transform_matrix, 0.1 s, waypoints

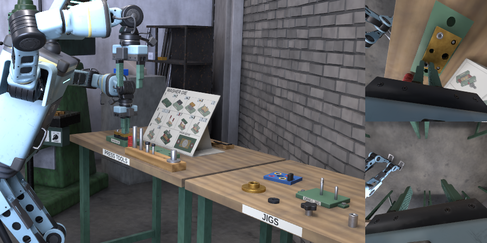R 429 -455 369, 0 -1 -100, 73 -68 1, 74. L 386 322 69, -1 0 -100, 74 67 0, 12. Base. Camera 477 -2015 514, 8 98 -17, 100 -7 2
right matrix: 0.683 0.730 0.001 0.429 0.730 -0.683 -0.008 -0.455 -0.005 0.006 -1.000 0.369; gripper: 0.074
left matrix: -0.672 0.741 -0.009 0.386 0.741 0.672 0.003 0.322 0.008 -0.005 -1.000 0.069; gripper: 0.012
base: 0.000 0.000 0.000

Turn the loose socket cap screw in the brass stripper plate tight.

right matrix: 0.689 0.725 0.004 0.429 0.725 -0.689 -0.005 -0.455 -0.001 0.006 -1.000 0.368
left matrix: -0.102 0.995 -0.005 0.386 0.995 0.102 0.007 0.322 0.008 -0.004 -1.000 0.069; gripper: 0.000
base: 0.000 0.000 -0.001
